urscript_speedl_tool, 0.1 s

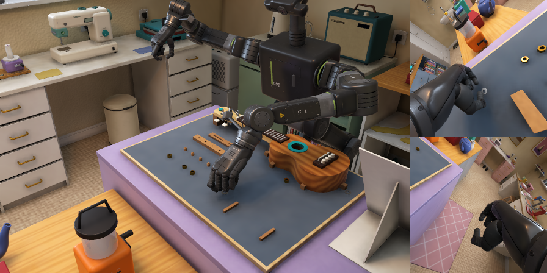R -176 508 1490, 0 100 0, -76 0 -65, 10, tips 18 29 107, 18 65 107, 6 44 74, -10 40 66, -22 39 59. L 48 654 818, 0 100 0, 77 0 64, 9, tips 18 -30 107, 18 -65 108, 6 -43 74, -10 -40 66, -21 -39 60. Base. Camera 686, 0 51 86, 100 1 0

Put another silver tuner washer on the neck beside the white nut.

speedl(in_tool([0.000, 0.000, 0.000, 0.00, 0.00, 0.00]), a=5) # right
rq_move(227) # right
set_thumb([0.000, 0.000, 0.000]) # right
set_index([0.000, 0.000, 0.000]) # right
set_middle([0.000, 0.000, 0.000]) # right
set_ring([0.000, 0.000, 0.000]) # right
set_little([0.000, 0.000, 0.000]) # right
speedl(in_tool([0.005, 0.014, 0.055, 0.00, 0.00, 0.00]), a=5) # left
rq_move(232) # left
set_thumb([0.000, 0.000, 0.000]) # left
set_index([0.000, 0.000, 0.000]) # left
set_middle([0.000, 0.000, 0.000]) # left
set_ring([0.000, 0.000, 0.000]) # left
set_little([0.000, 0.000, 0.000]) # left
set_base([0.000, 0.000, 0.00])
